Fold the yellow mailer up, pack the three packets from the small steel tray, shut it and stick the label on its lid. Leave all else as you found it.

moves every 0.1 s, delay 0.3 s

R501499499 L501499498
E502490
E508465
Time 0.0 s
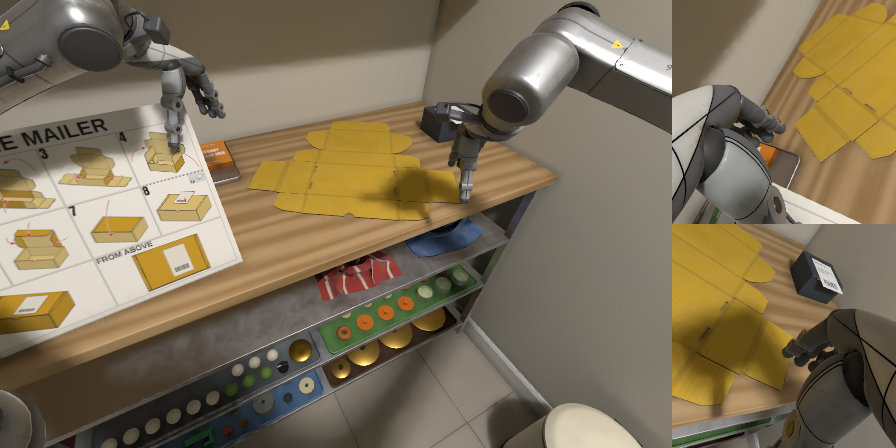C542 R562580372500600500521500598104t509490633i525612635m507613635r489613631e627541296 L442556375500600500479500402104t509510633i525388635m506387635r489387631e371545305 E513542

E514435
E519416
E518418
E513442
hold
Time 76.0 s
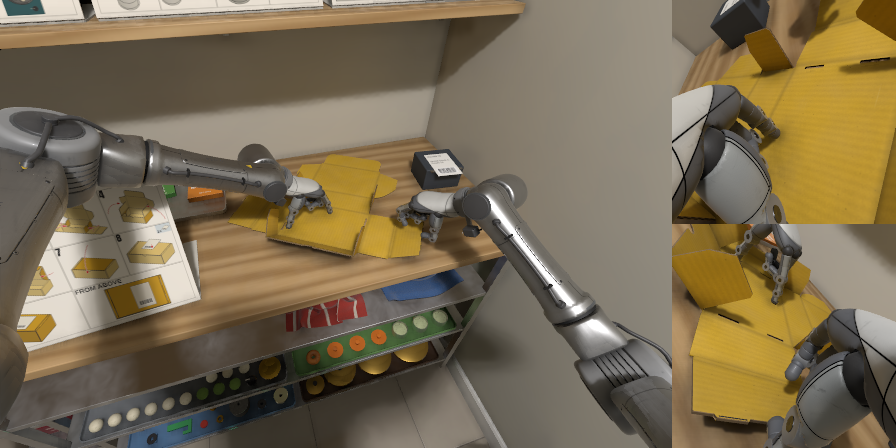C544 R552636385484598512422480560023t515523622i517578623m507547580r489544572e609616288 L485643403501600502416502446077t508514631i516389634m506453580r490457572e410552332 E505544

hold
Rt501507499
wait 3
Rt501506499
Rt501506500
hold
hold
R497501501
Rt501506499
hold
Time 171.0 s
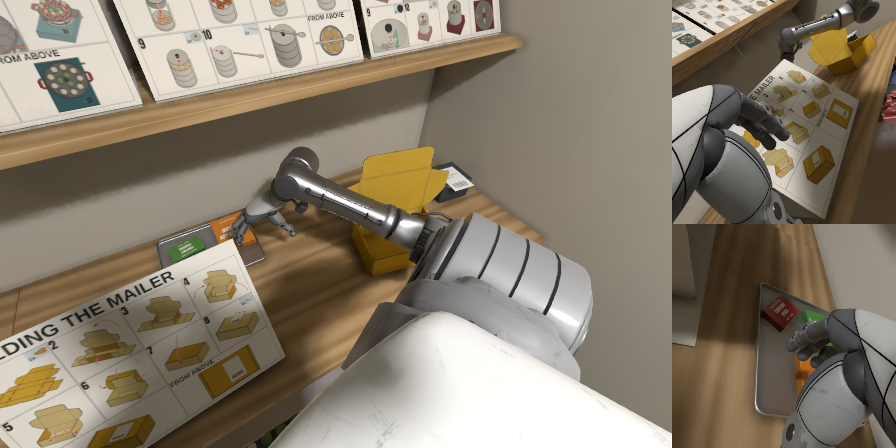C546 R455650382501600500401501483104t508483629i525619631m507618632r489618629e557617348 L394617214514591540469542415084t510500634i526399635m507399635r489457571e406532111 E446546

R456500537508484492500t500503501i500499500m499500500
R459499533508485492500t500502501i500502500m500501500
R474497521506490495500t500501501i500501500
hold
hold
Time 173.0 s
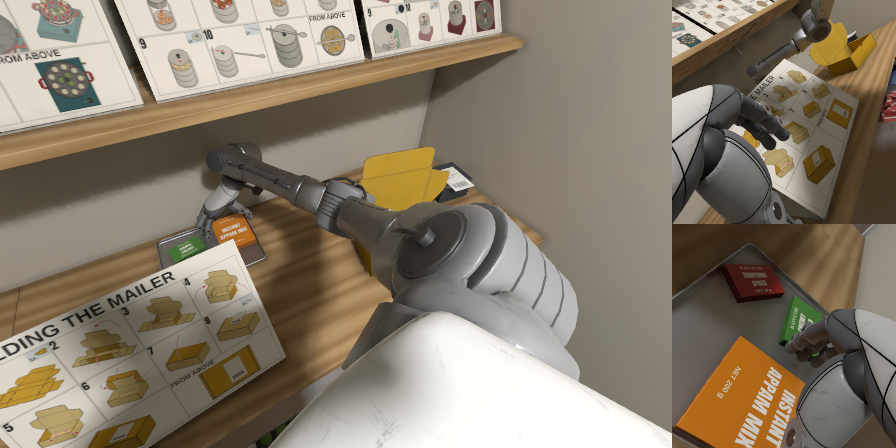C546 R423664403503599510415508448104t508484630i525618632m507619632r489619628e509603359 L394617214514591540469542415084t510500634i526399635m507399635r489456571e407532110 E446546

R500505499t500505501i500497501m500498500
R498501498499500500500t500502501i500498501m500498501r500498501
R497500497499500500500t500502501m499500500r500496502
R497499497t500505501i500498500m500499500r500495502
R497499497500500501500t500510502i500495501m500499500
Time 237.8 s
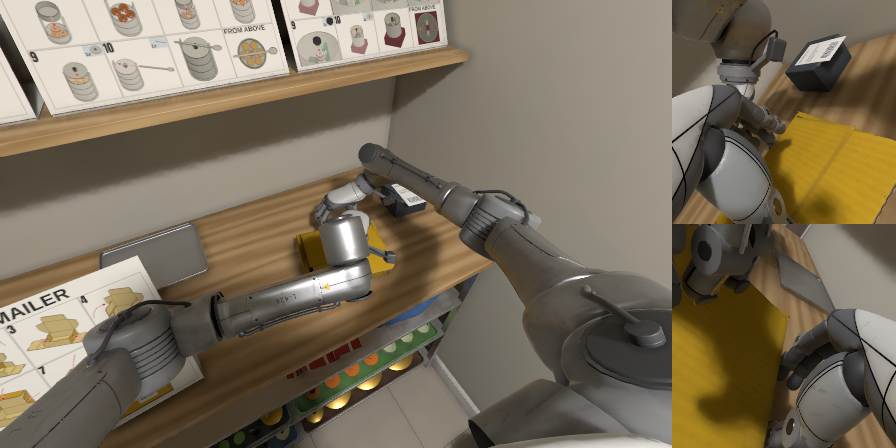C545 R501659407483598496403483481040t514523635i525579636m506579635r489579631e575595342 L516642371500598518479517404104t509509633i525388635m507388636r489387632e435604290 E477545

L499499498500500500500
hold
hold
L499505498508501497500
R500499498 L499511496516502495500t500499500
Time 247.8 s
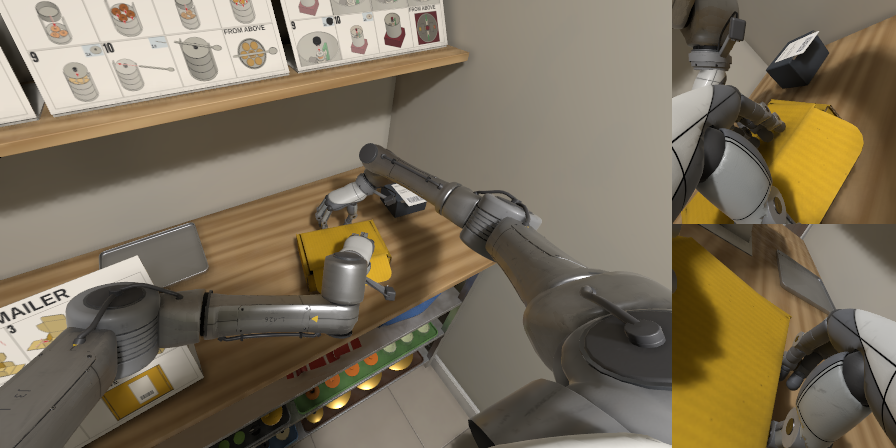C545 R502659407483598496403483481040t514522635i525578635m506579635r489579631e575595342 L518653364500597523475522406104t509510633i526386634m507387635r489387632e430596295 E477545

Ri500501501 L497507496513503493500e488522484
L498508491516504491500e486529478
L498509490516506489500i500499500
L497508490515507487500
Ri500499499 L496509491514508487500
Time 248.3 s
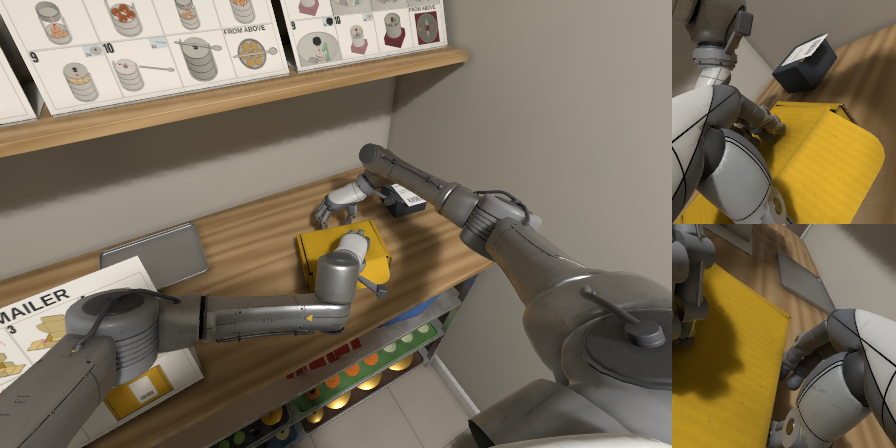C545 R502660406483598496403483481040t514522635i525579636m506579635r489579631e575595342 L517655368506595532474532409104t509511633i525389635m507388636r489387632e428600292 E477545

L496510492514507489500
L498509496513504496500t500498501
L499505500511501501500e506512490
L499499503509500502500e505503499
L498496504506500501500
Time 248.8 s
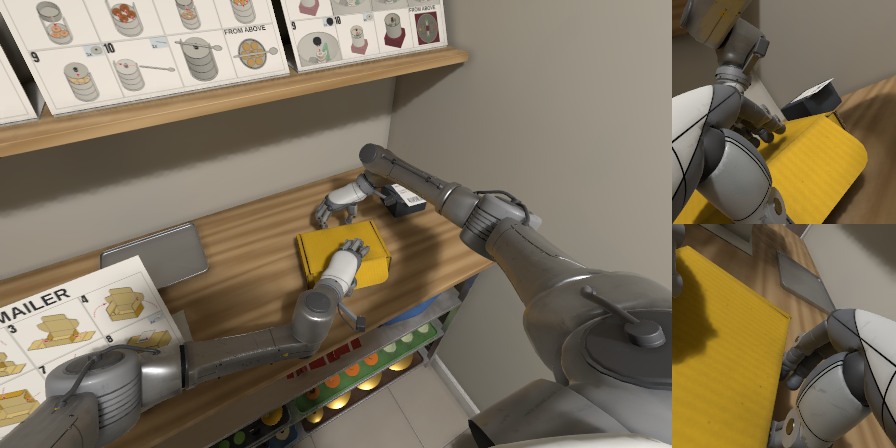C545 R502659407483598496403483481040t514522635i525578635m506579635r489579631e575595342 L517658366528580553474559424104t509512633i525388635m507388636r489387632e421616277 E477545

Lt501496502
Lt501495502
Lt501495502
Ri501501500
L499497500t501495502
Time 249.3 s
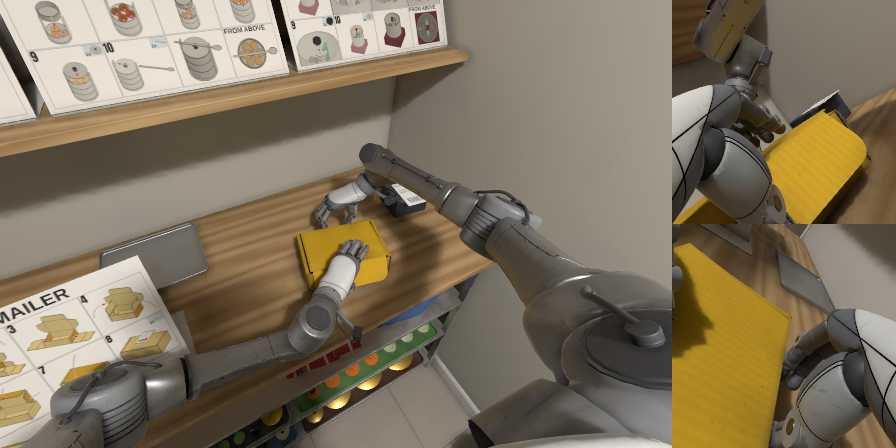C545 R502659407483598496403483481040t514522635i524578635m506579635r489579631e575595342 L516659367526574562473567431104t508512632i525388635m507388636r489387632e423619274 E477545

L498496503500502499500
L497494505499503498500
L497492506498503498500
L497490506498502498500
L498489505498502499500
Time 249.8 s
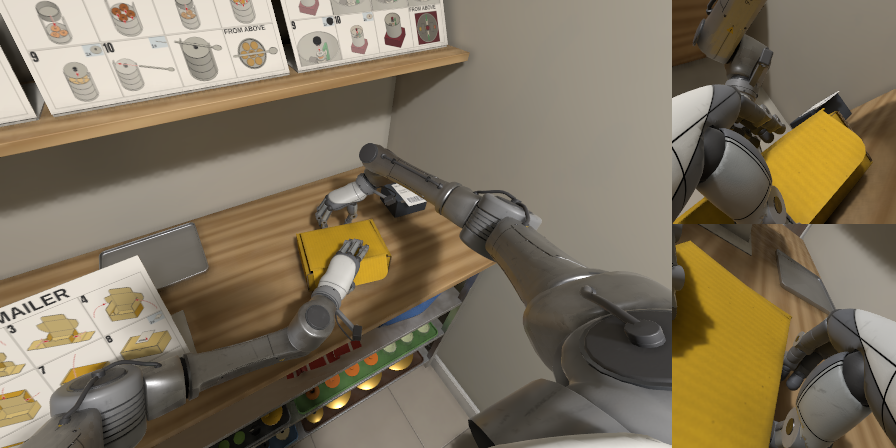C545 R502659407483598496403483481040t514522635i525579635m506579635r489579631e575595342 L516658368527574562473567431104t509511633i525388635m507388636r489387632e423619275 E477545

L499488505497503501500
L499486505497503502500
L500486504497502502500
L500487504497502502500
L500488503497502502500
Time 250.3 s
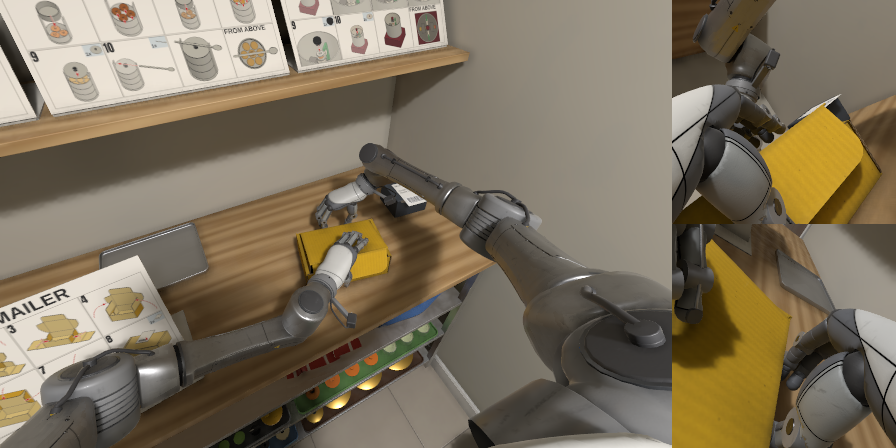C545 R502659407483598496403483481040t514522635i525579635m506579635r489579631e575595342 L515655371531576557471564429104t509510633i525388635m507388636r489387632e420615278 E477545

L499492501498502501500
Ri501500501
L499498499
hold
L500497500
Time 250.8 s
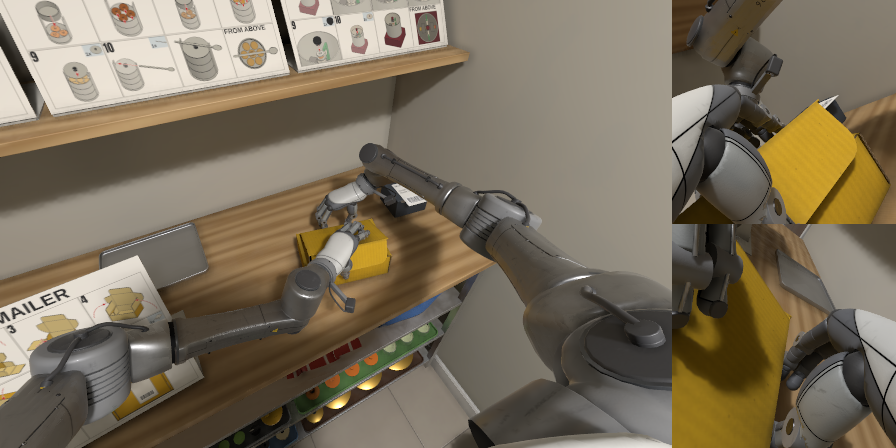C545 R502659407483598496403483481040t514522635i525579635m506579635r489579631e575595342 L516650372531580551467559426104t509510633i525388635m507388636r489387632e418607284 E477545

L500492501500502501500
L500488501500503501500e497485510
Ri501499499 L500486502499503501500e496483510
L500485503499504501500e497485509
Ri501499499 L500486503499505501500e497486509
L500489504500504502500e499484510
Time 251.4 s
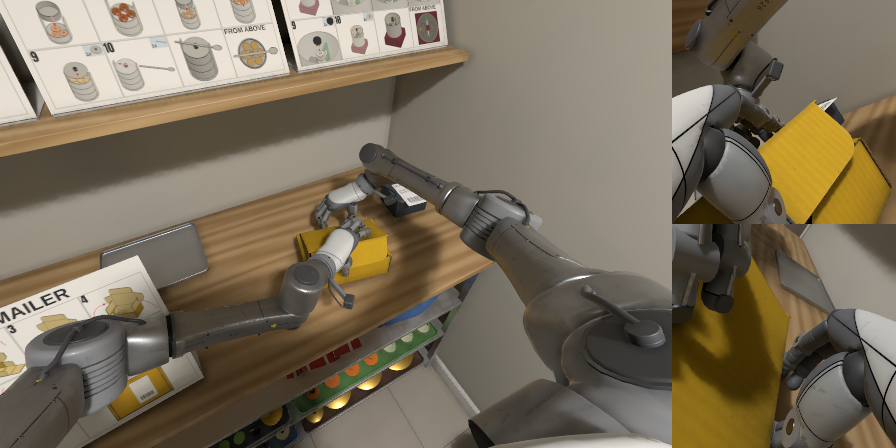C545 R502659407483598496403483481040t514522635i525579636m506579635r489579631e575595342 L516647373531581550465558426104t509510633i525388635m507388636r489387632e417604286 E477545

L501493506499503504500
L501497508499502507500
L501499509498502509500
L501500509499501509500t501496501
hold
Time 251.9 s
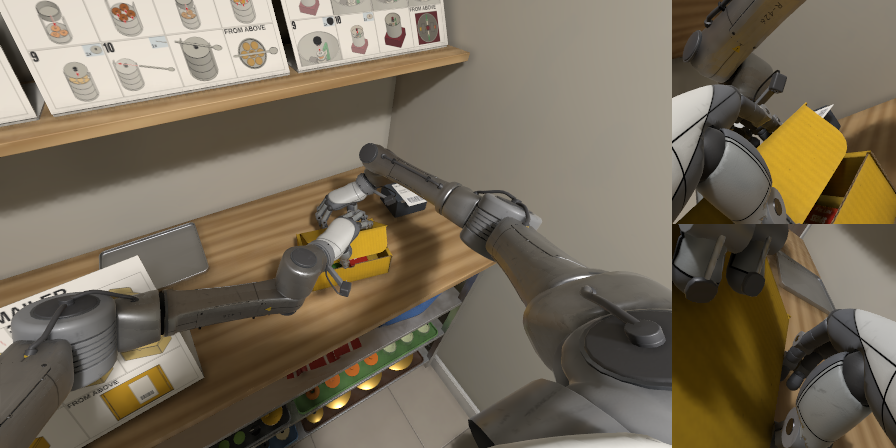C545 R502659407483598496403483481040t514522635i525578635m506579635r489579631e576595342 L516642375531583546459555427104t509510633i525388635m507388636r489387632e416595291 E477545

Ri501500501 L500499500500501502500
Lt501495501i501503501
L499499499
L500500500499500502500
L502502501498497508500i501505502
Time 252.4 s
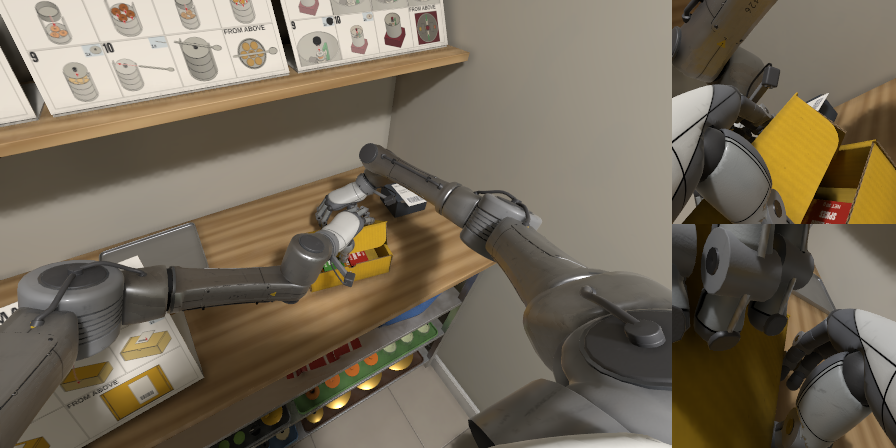C545 R502659407483598496403483481040t514522635i525578635m506579635r489579631e575595342 L516643379523587544453549427104t509509633i524385634m507388636r489387632e419587296 E477545

Ri500501500 L504505503496494514500
L506507503495493517500t500497500i501507502
L505507502495493517500e538465518
L504507499495494516500i502510503e535470513
Ri500500499 L502506497495496513500i503511504e531477510
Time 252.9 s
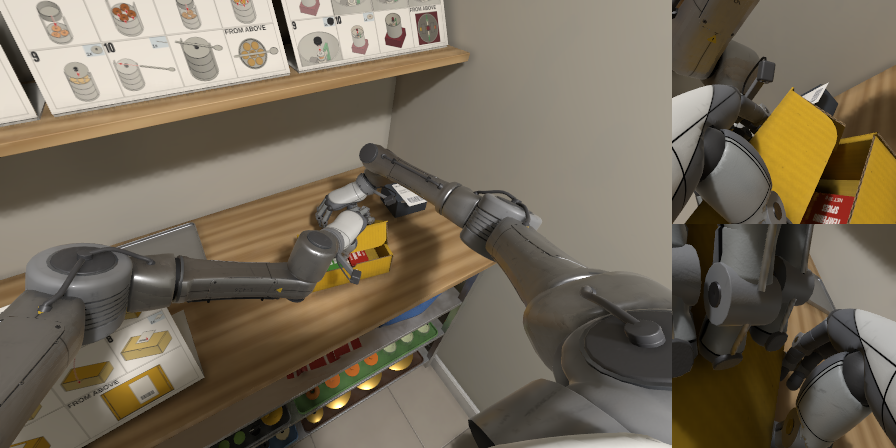C545 R502659407483598496403483481040t514522635i526578636m506579635r489579631e576595342 L517644380513590542452543423104t509509633i524383633m507388636r489387632e425580301 E477545

Rt500501499 L502506495494497511500i503513505e525483506
L502503495494498509500e523486505
Ri500501500 L501502494491498506500i501509502e519487504
L501502493488499504500e514491503
Rt500499500 L501503492484499503500i500509502e511496501
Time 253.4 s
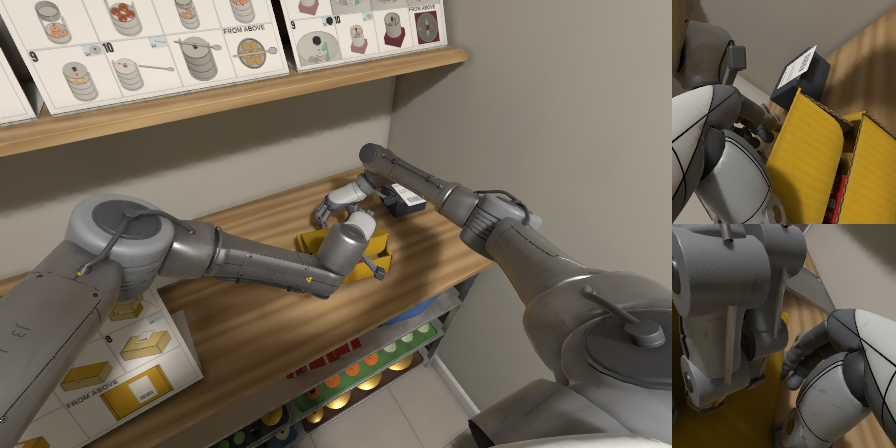C545 R502659407483598496403483481039t514523634i525578635m506579635r489579631e575595342 L518647380488593535453526416104t509507633i526387635m507388636r489387632e439568307 E477545

L502503493482499502500e511500500
L502504495482499503500t500499500e517502500
L501506496485500503500t500502501e517505499
Ri500500501 L501503497491500502500t499504500i500506501e513504499
Li500506502
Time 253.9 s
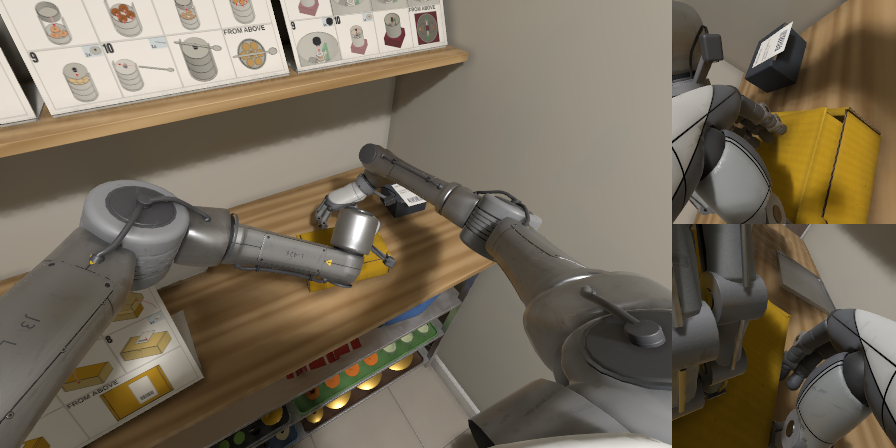C545 R502660406483598496403483481039t514523634i525579635m506579635r489579631e575595342 L519649377482597513455504411101t509506633i525390635m507388636r489387632e444564307 E477545

Li501507502
L498501498t500501500
R500494500t500501501i500496500m500498500r500498500 L498497498t501496501i501504501m500502500r500502500
R500476503t501504501i500493500m500495500r500495500 L496482498499501501500t501492501i500503500m500505500r500506500e492500499
R502458507t501508501i500493500m500495500r500495500 L490469499498501500500t502489501i500504499m500508500r500509500e483493500
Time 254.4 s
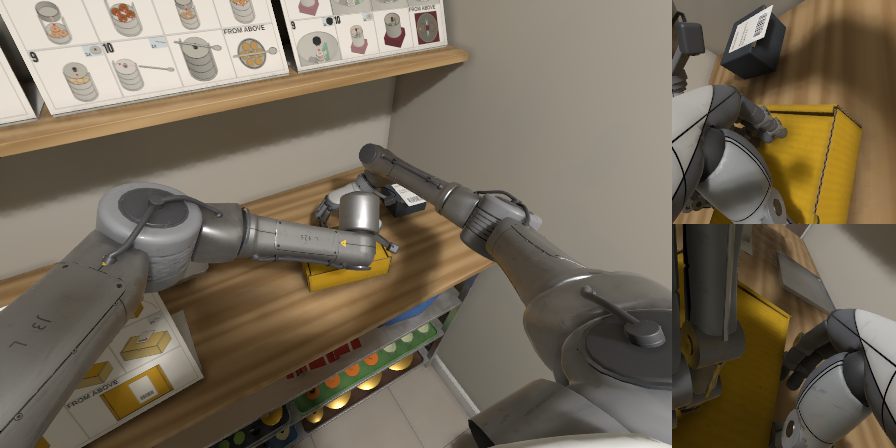C545 R502659406483598496403483481040t514523634i525579636m506579635r489579631e575595342 L519650376480598499455490411103t509510633i524393636m507388636r489387632e448565307 E477545

R512453507t501505500i500493500m500495500r500495500 L475472500497503498500i500505498m500510499r500510500
R523461504500502500500t501506500m500495500r500495500 L461484502496504497500i500506499m500511500r500510500
R530473502501505502500t500503499i500497499m500499500r500495500 L453492503495505497500t501497498i500507499m500511499r500510500
R532484502502509503500t501508498i500495498m500498499 L452495503495506496500t501494499i500509500m500511500r500510500
R531494501502514504500t500500499i500500499m500499500 L451496503495506496500t501491500i500510500m500510500r500511500e465492495
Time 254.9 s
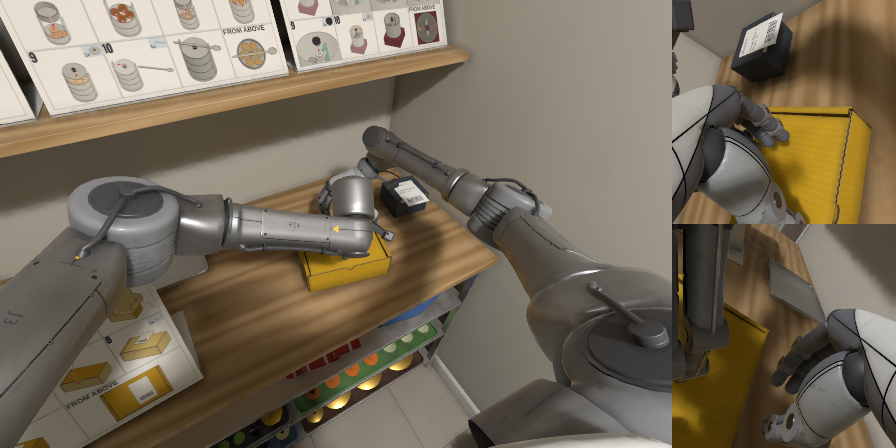C545 R504646409483598496403483481027t515529635i525571636m506573636r489574631e579589344 L515642375480598498453488412084t510498635i525400636m507396636r489396632e440562307 E477545

R529499500502517505500t500499500i500501500m500498500 L450497503494506496500t502490500i500511500m500510500r500511500
R528502500503518505500m500498500 L450496503494506496500t502490500i500510500m500511500r500511500
R528502500503517505500i500501501 L455496502495506496500t502489500i500505500m500505500r500505500
R527502500503517505500t500500501 L472497501t501491500i500503500m500504500r500504500
R527503500503518505500e527502478 Lt500496500i500504500
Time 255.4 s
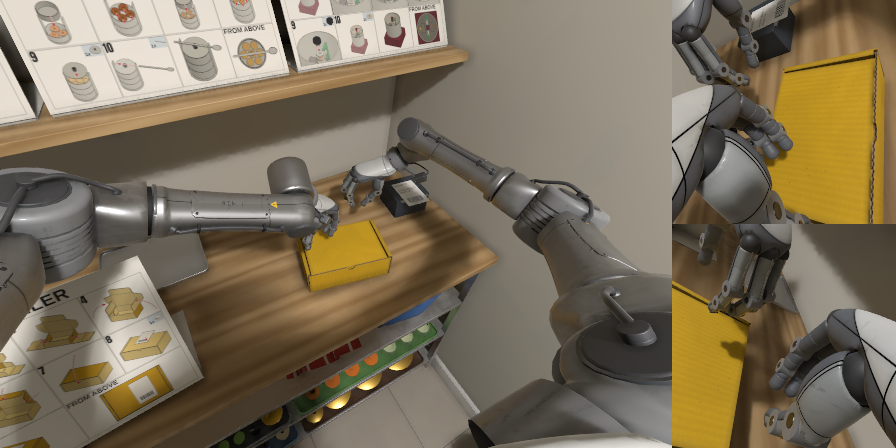C545 R519639411478597503403478499019t516533633i525568635m506570635r489569631e597588337 L490639377486599491443484419059t512489634i525414636m506413635r489413632e419557304 E477545

R528503500503518505500e525501479 Lt500501500i500501500
R528502500503517506500e523501479 Lt500499500m500501500
R526502500504517506500 Lt500494499i500503499m500502499
R526502501504518505500 Lt501486498i499508498m500504499
R525502500503518504500 Lt500500501i499500500m500500501
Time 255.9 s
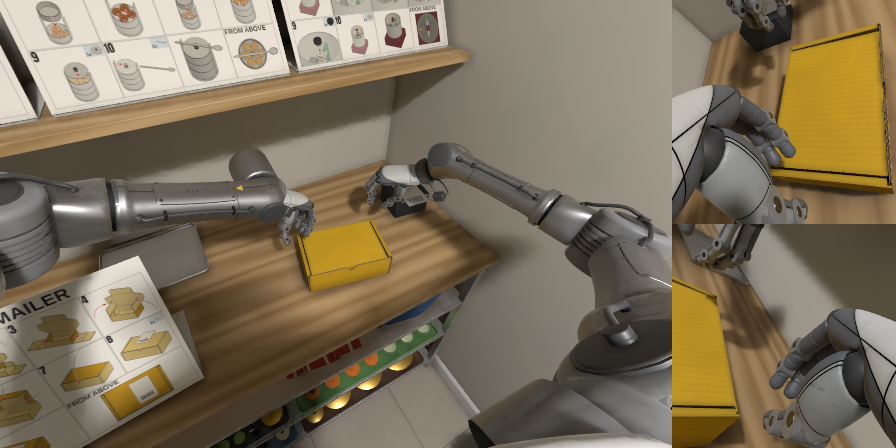C545 R534640413472595516409469529020t516532635i525569636m506569635r489569631e615589324 L478639378489599487438483423041t514479634i525422636m506421635r489420632e412557302 E477545

R526502500503518505500 L499499498t499504501i500496501
R525502500503517505500 Lm500498501
R525502500504517505500
R524502500504517505500
R526503500503518505500
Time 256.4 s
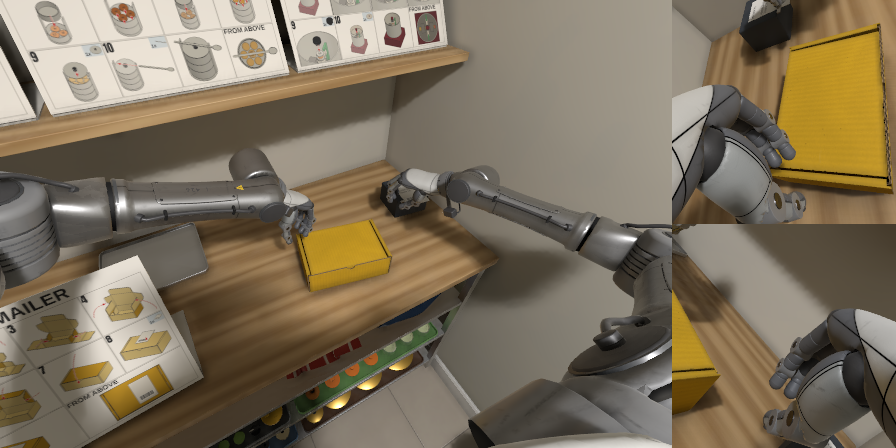C545 R548641415471591530426459553020t516532635i525569636m506569635r489569631e626589313 L478638378489599487438483423035t514475634i524423635m506422636r489421632e412556302 E477545

R526503501503518505500
R527503501504519504500
R527503501504519504500
R524504500503517504500
R515503500501511502500
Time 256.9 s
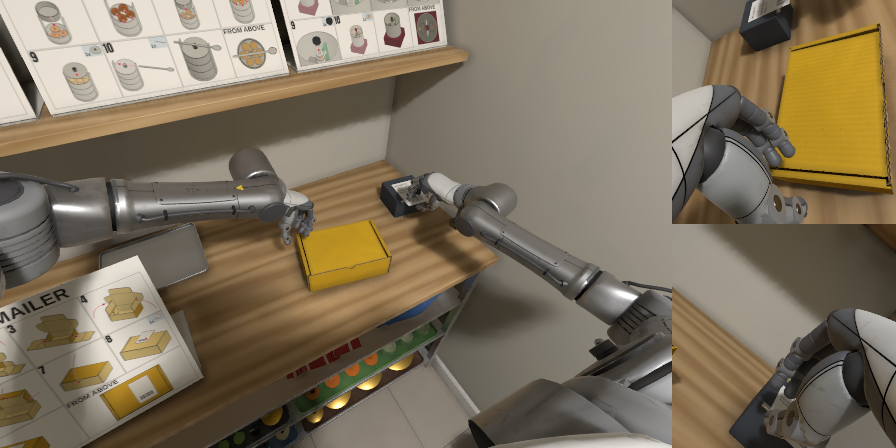C545 R562642417473586543450449570020t516532635i525569636m506569635r489569631e623608297 L478638378489599487438483423039t514477634i525422636m506421636r489421632e411557302 E477545

hold
hold
hold
hold
hold
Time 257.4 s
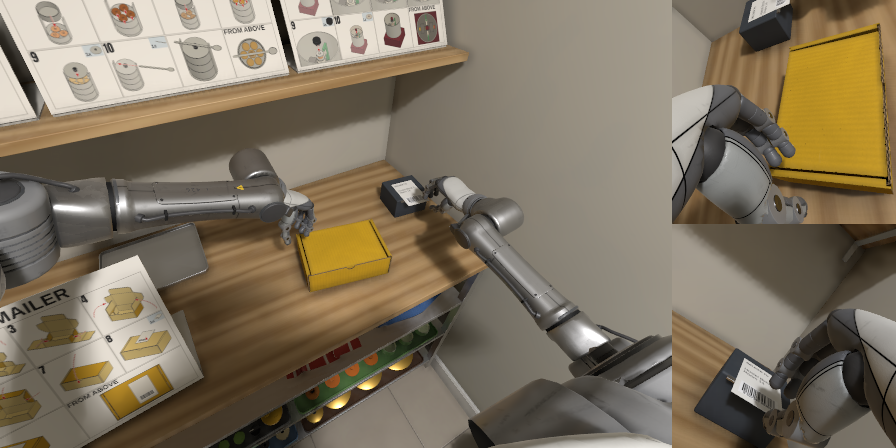C545 R572643418479583552470444577020t516532635i525569636m506569635r489569631e613623288 L478638378489599487438483423039t514477634i525422636m506421636r489421632e412557302 E477545

hold
R499499498
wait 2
R499500499502500501500
R499508501508500503500
R499517503514500505500
R499520504516500506500
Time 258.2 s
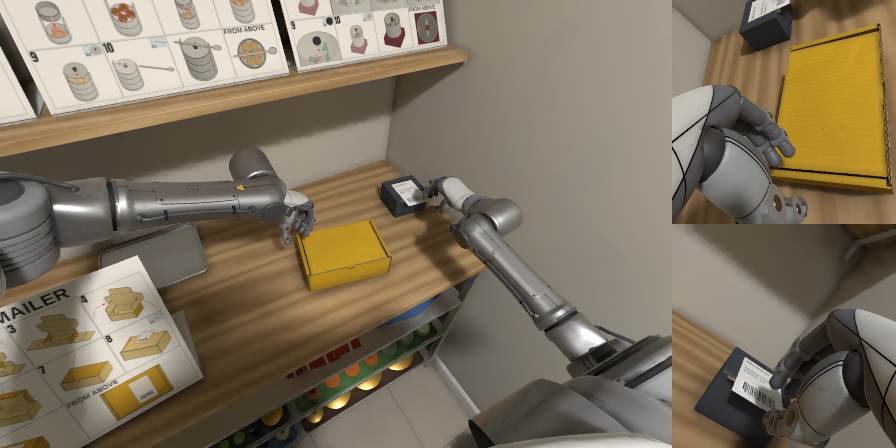C545 R572644418480583552470444577020t516532635i525569636m506569635r489569631e613624288 L478638378489599487438483423039t514477634i525422636m506421636r489421632e412557302 E477545

R499519505516500506500
R498515507513500505500
R497510509510500504500
R495504511507500502500
R494501512504500501500
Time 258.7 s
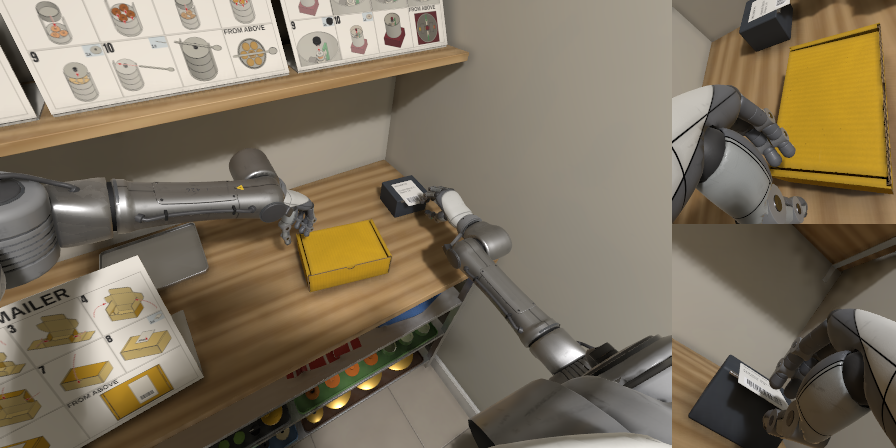C545 R571652421472566570476425562020t516533635i525569636m506569635r489569631e607629285 L478638378489599487438483423039t514477634i525422636m506421636r489421632e412557302 E477545

R493500513502500501500
R495500512502500501500
R497499507
hold
hold
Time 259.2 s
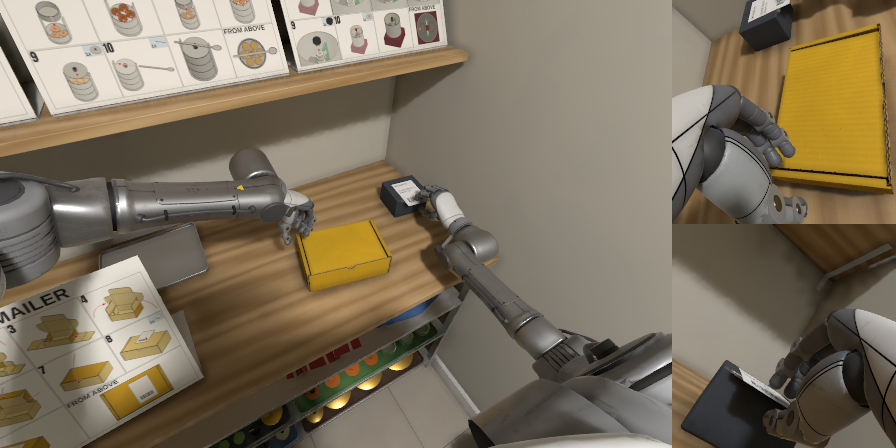C545 R568654428470558576479419554020t516533635i525569636m506569635r489569631e603629292 L478638378489599487438483423039t514477634i525422636m506421636r489421632e412557302 E477545

Rt500503500i500497500m500499500r500498500
Rt501506500i500494500m500495500r500495500
R499498499t501506500i500494500r500495500
Rt501506500i500494500m500495500r500495500
Rt501505500i500494500m500495500r500495500
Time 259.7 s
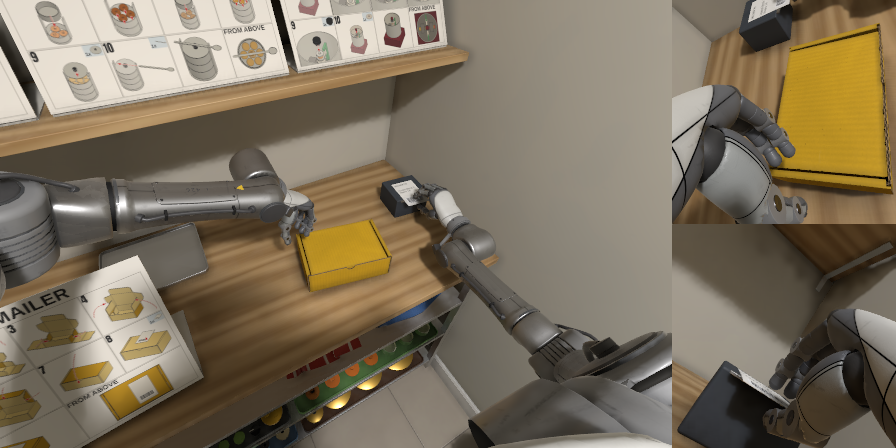C545 R568654430470558576479418554017t516534635i525567636m506568635r489568631e602629294 L478638378489599487438483423039t514477634i525422636m506421636r489421632e412556302 E477545

Rt501505500i500494500m500495500r500495500
Rt501505500i500497499m500495500r500494500
Rt500500499i500499499m500495500r500495500
Rt501505498i499495498m500499499r500495500
Rt501511496i499493498m500498498r500495500
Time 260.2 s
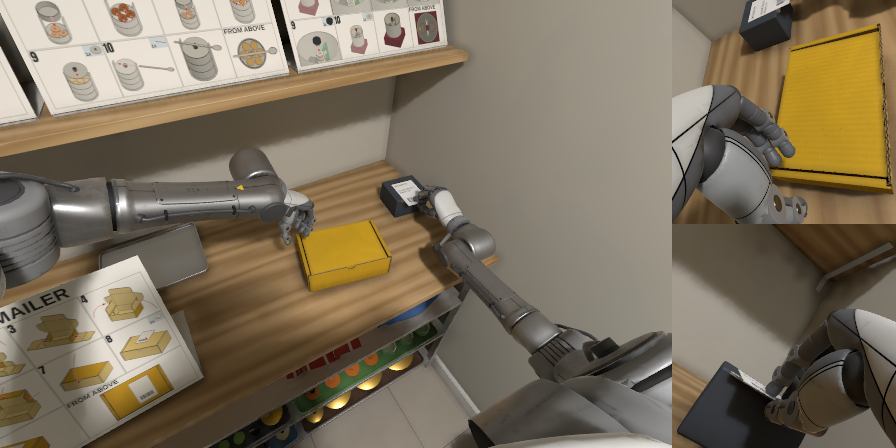C545 R568654430470558576479418554002t517541635i525559637m506560635r489560632e602629294 L478638378489599487438483423039t514477634i525422636m506421636r489421632e412557302 E477545

Rt502517495i498491498m500497498r500497499
Rt502518494i498491497r500496498
Rt502517494r500495498
Rt502516494m500496498r500496498
Rt502516494
